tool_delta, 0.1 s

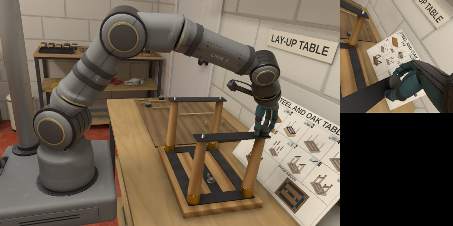R 290 313 648, -1 100 -3, 75 2 67, 41, tips 13 12 105, 20 66 105, 5 66 105. Base. Camera 571, 4 40 92, 100 -9 0

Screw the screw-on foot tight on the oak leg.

R499501498497501432489t500505500i500496500m500495500 B500500500
